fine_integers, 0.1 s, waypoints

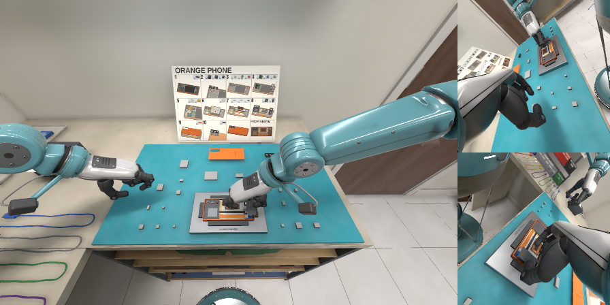R 365 -46 46, 5 -8 -100, -1 100 -8, 23, tips 16 20 107, 17 72 107, 6 43 74. L 382 246 95, 0 0 -100, -43 90 0, 14, tips 17 -27 106, 18 -67 108, 6 -43 74. Base. Head 0 46. Camera 168 0 466, 70 0 -72, 0 -100 0
36501,-4650,4566,-157,30937,-1210,2326,1640,1963,10688,1704,7238,10746,627,4340,7433,38157,24613,9506,-6938,30628,20,1355,1742,-2677,10640,1752,-6725,10792,636,-4339,7425,0,0,0,-2,8001

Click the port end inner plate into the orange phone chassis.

36501,-4321,4264,-136,30943,-1157,2857,1540,1363,10588,1604,7638,10746,625,4321,7373,38196,24604,9461,-6938,30628,18,1368,1741,-2691,10645,1754,-6730,10787,624,-4343,7486,29,41,0,1,7999
